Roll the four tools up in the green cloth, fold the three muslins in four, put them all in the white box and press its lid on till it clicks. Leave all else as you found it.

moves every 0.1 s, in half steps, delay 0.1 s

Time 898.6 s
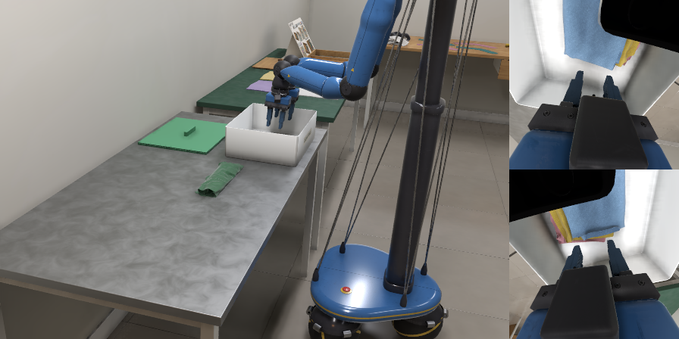C523 R539676810491600503405491530049e624619816 L529676779492600502595509470040e594619725

L500500500
R500496500500500500507 L500496498500500500511
R497480505500500502500 L497480496502500502500
R492462512501500504515 L491464495503500504523
R491456520501500504500 L484458493501500506500
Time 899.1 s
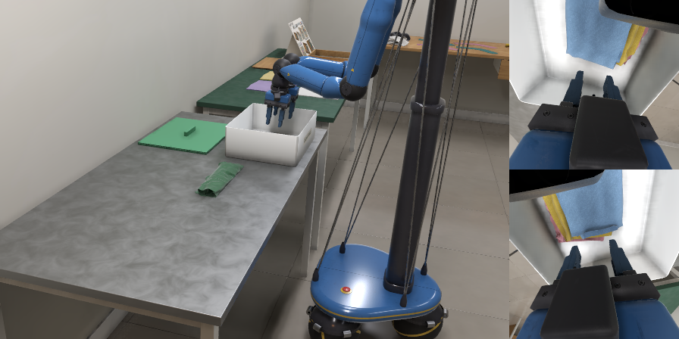C523 R539673811490600503405490530062e624619816 L528673779491600503595510470046e594619725

R489458528503500504513 L478458488501500504523
R486466545 L465466474
R482472560500500500514 L453472466500500500514
R486480557 L455480465
R488488545 L465486472
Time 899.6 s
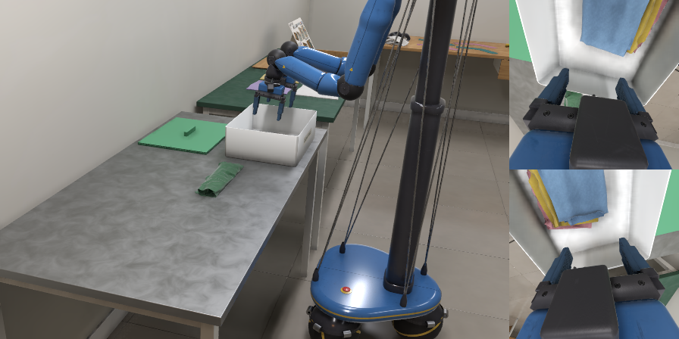C523 R535663822488599503405488530091e621618817 L519663772489599504595512470090e592618725

R494494525 L481494483
hold
hold
hold
hold
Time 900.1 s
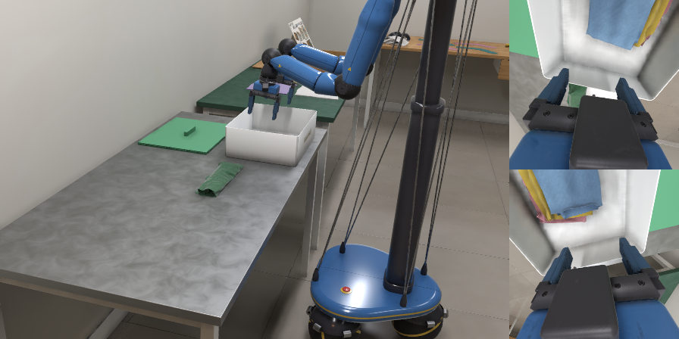C523 R534662827489599503405488530091e619618819 L516662769489599504595512470090e589618726

B501505500
B502513500
B504523500
B506531500
B507539500
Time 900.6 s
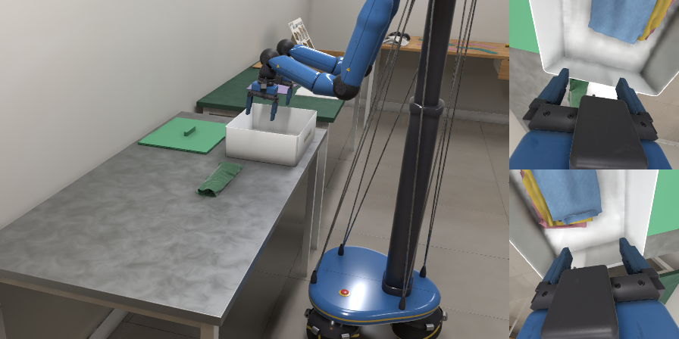C523 R531662821488599503405488530091e616618814 L513662764488599503595512470090e587618721

B508546500
B509553500
B510557500
B511561500
B511563500
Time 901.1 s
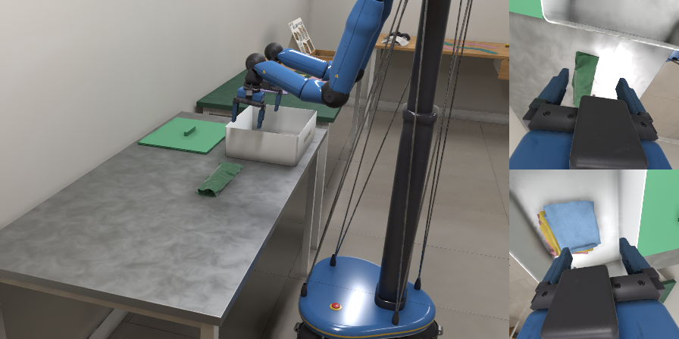C523 R517662795488599503405488530091e604618790 L499662737489599503595512470090e574618697

B511564500
B511564501
B511563500
B511560500
B510556500
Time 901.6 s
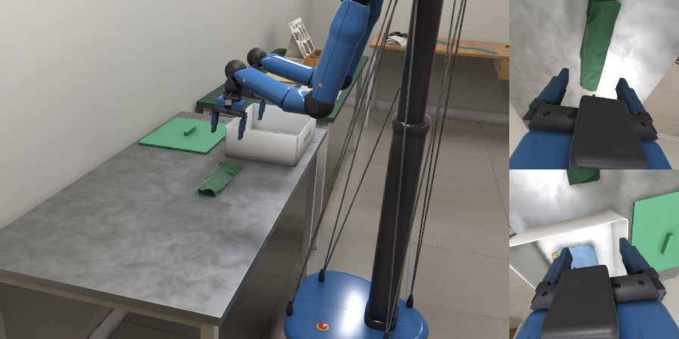C523 R500662763489599504405488530091e587618758 L482662705489599504595512470090e558618665

B509550500
B508543500
B506536500
B505529500
B503519500
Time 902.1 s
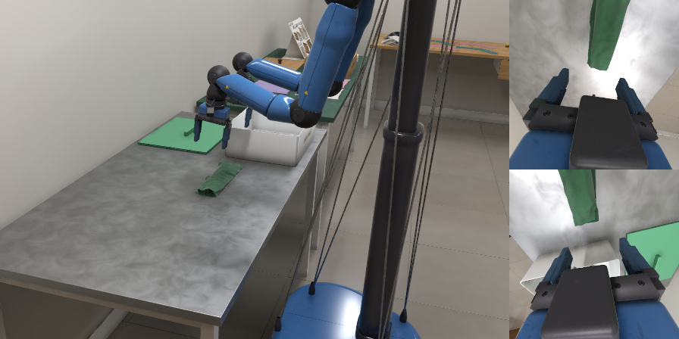C523 R488662740489599504405488530091e574618734 L470662683489599504595512470090e545618641

B502510500
hold
hold
hold
hold
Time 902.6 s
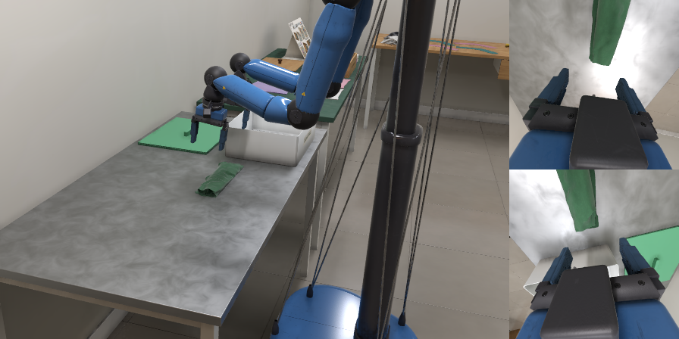C523 R487662738489599503405488530091e572618729 L469662680489599504595512470090e542618636

hold
hold
R502514498504500497500 L499514496496500499500
R504532497505500495500 L501530496492500499500
R504544497507500493500 L503544493489500498500
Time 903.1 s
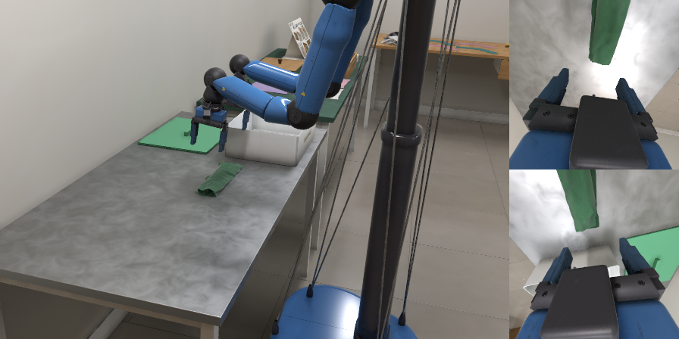C523 R487664737490599505405489529091e572618729 L469664679489599501595511470090e542618636

R504550497508500490503 L503550491489500496503
R503554495508502488500 L500552490489500496500
R503552495507502491500 L500552490489500498500
R504548497505500491500 L501550494491500497500
R504544499505500493500 L502544498491500495500
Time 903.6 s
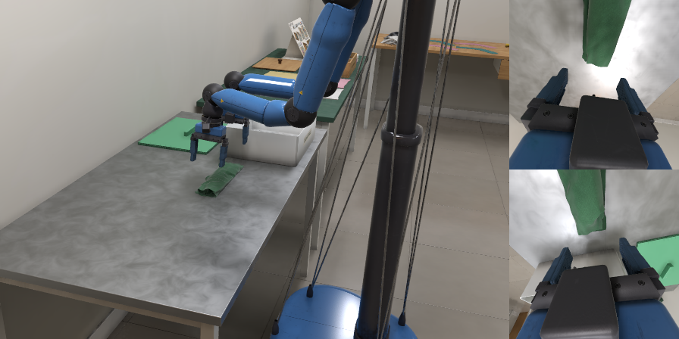C523 R488679736499599512405496530094e569617728 L469679677493599491595504469093e541617638

R502542500503502493500 L502540500493498495500
R502540502501502494500 L500540500495498497500
R500536502501500494500 L500538500495500495500
R498534500501500494500 L500532500497500494500
R498524500 L500524498497500496500
